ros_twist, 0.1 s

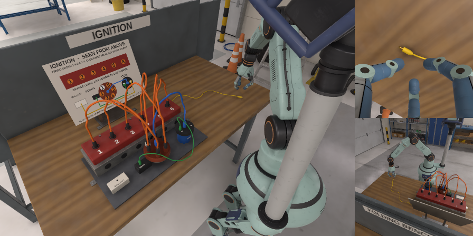R 291 -444 930, 4 0 -100, 99 16 4, 34, tips 0 -25 146, 21 13 146, -21 13 146. Base. Camera 5 590 1621, 43 -58 -69, -80 -60 1

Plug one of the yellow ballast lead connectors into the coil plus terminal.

twist: {linear: {x: 0.000, y: 0.000, z: 0.000}, angular: {x: 0.00, y: 0.00, z: 0.00}}
gripper: {position: 0.034}
thumb: {thumb_x: 0.000, thumb_y: 0.000, thumb_z: 0.000}
index: {index_x: 0.000, index_y: 0.000, index_z: 0.000}
middle: {middle_x: 0.000, middle_y: 0.000, middle_z: 0.000}
cmd_vel: {linear: {x: 0.032, y: -0.010}, angular: {z: 0.00}}
